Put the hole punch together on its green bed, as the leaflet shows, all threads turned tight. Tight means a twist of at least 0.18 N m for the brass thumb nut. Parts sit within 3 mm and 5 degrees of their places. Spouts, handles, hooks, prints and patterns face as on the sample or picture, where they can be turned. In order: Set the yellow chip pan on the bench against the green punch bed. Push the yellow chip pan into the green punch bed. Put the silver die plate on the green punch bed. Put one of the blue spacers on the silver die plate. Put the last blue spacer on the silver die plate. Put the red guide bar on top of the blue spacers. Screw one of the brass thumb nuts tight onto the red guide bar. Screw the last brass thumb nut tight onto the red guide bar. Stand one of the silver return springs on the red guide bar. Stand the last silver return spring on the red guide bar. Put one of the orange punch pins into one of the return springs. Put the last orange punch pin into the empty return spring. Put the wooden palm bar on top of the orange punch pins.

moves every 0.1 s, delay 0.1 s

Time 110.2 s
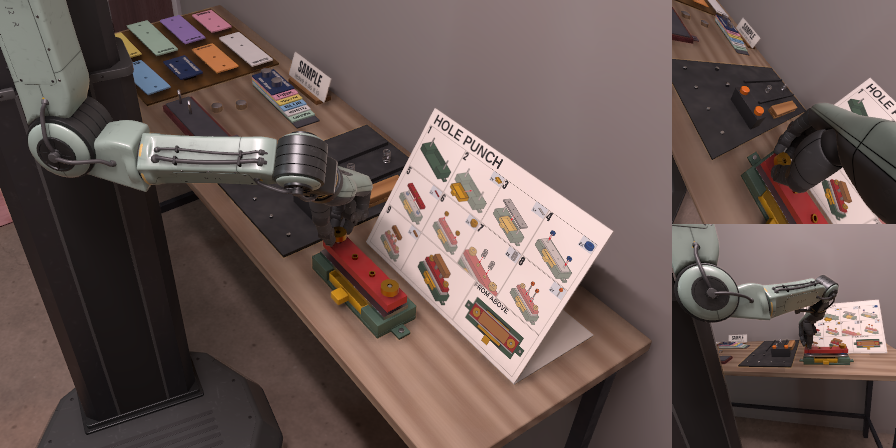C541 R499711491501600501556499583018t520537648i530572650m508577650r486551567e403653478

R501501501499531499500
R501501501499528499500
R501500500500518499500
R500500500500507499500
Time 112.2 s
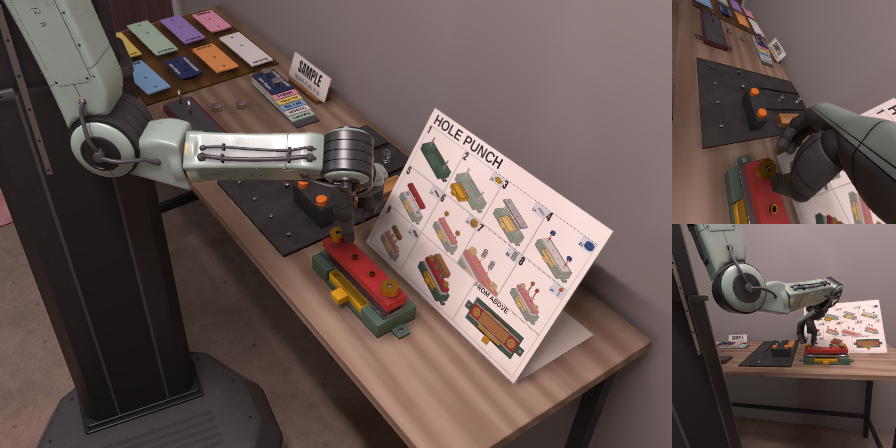C541 R505712495500600500521500598043t516524647i531586650m508587650r487548578e418652476

R480500503t503497501
R484500512t502503501
R493500518t502505501
R502501520t502507500
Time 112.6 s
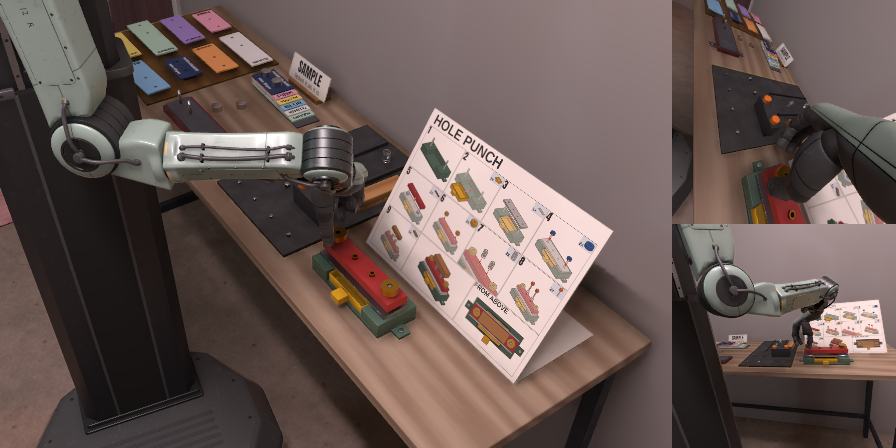C541 R497712497500600499520501598049t518519649i531586650m508587650r487548580e411653477

R512501516t500509500
R520500509t497509499
R523499499t494507499
R521500489t489502499
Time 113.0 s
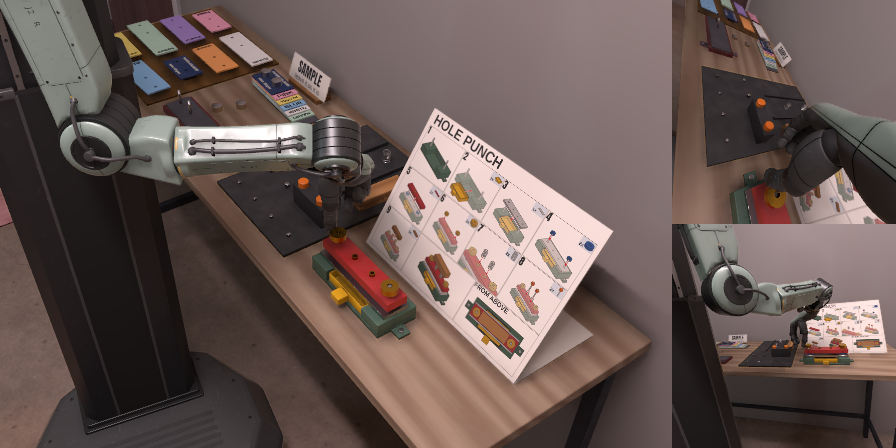C541 R501712503499600499521501598037t527531648i531586650m508587650r487548580e414652477

R512501480t490495500
R500501477t494491501
R488500482t498490501
R481500490t500492501
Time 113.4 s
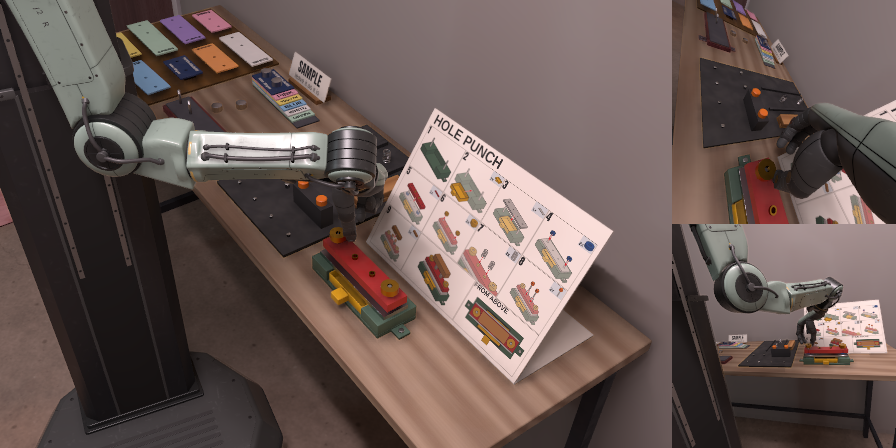C541 R505712496500600500520500598038t514530647i531586650m508587650r487548580e419651476

R480500501t503494501
R483500510t505498501
R491500517t506501501
R500501521t506504501
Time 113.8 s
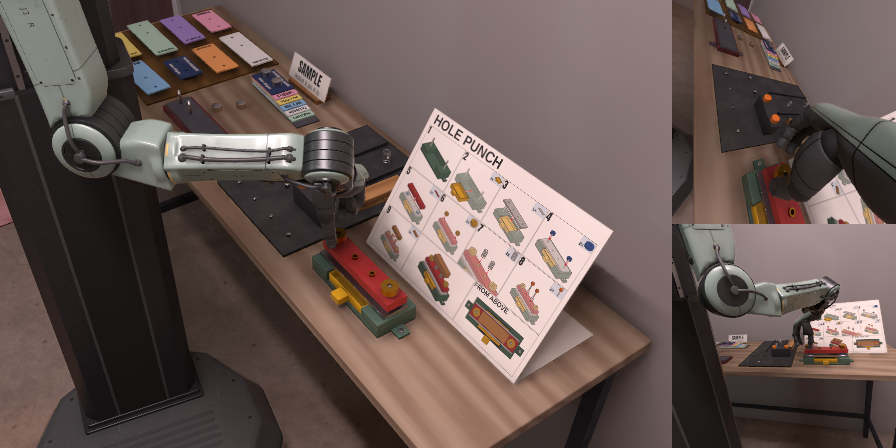C541 R497712497500600499520501598049t516519649i531586650m508587650r487548580e412652477

R510501518t503507500
R519500512t500509499
R523499501t496507499
R523499491t491507499
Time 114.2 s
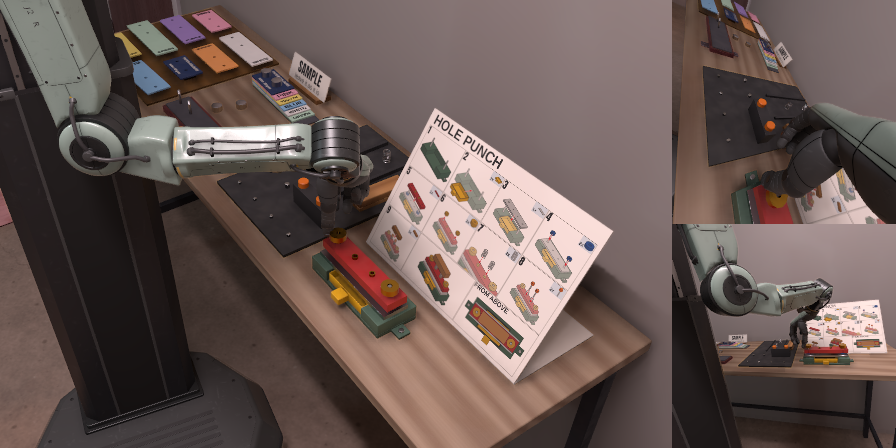C541 R500712503499600499521501598042t530526649i531586650m508587650r487548580e414652477

R515500481t488499500
R503501477t489491501
R490501480t494487502
R482501487t498488501
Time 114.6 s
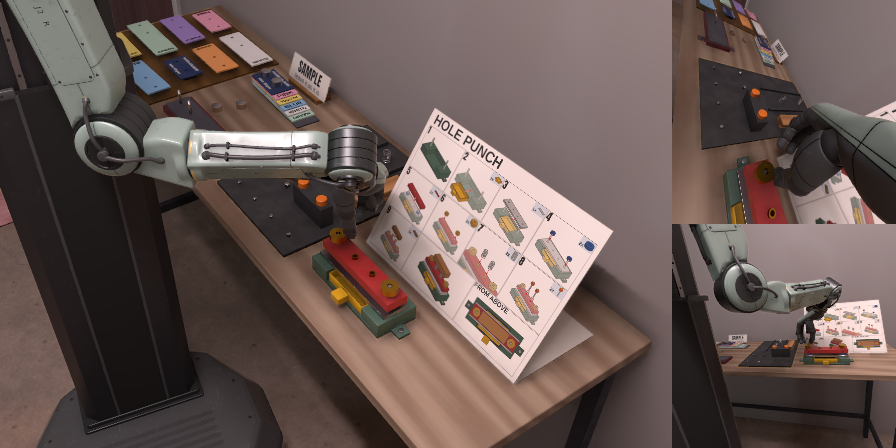C541 R505712496500600500520500598035t515532648i531586650m508587650r487548580e419651476

R479501498t502491501
R481500509t505495501
R490500516t506499501
R499501520t506503500
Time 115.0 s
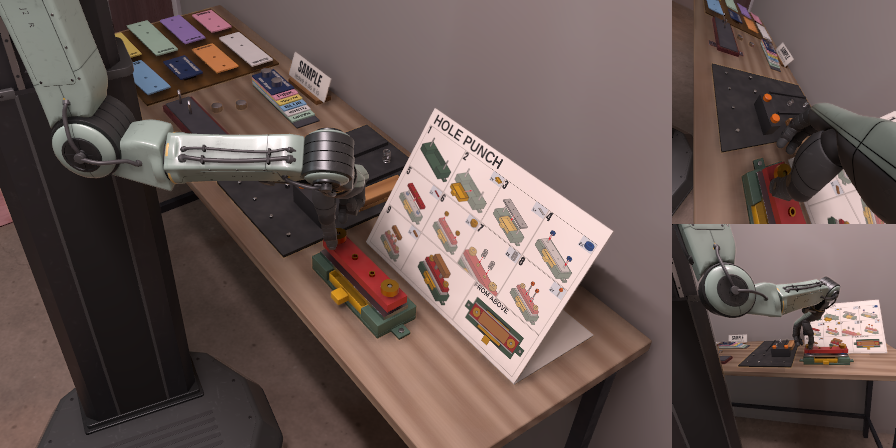C541 R497712497500600499520501598049t515518649i531586650m508587650r487548580e412652477

R509501518t503507499
R517500513t500510499
R522499502t495510499
R524500492t491507499
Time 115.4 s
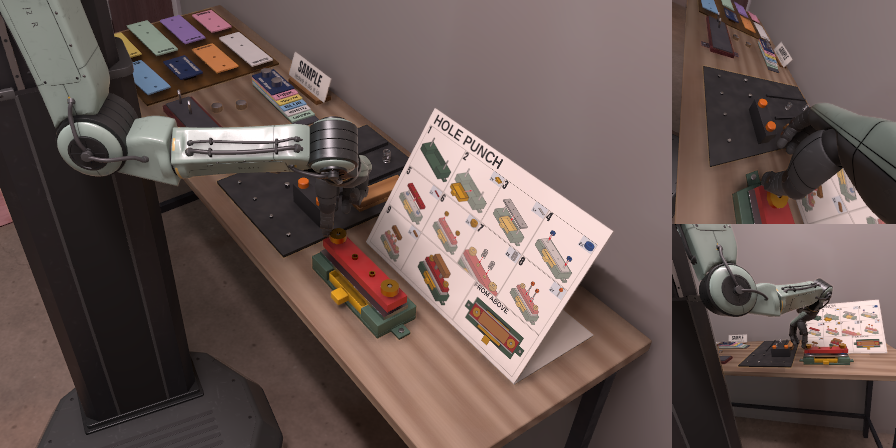C541 R500712503499600499521501598042t529525649i531586650m508587650r487548580e413652477

R518501482t488499500
R506501477t489492501
R492501478t493488502
R483501485t497489502
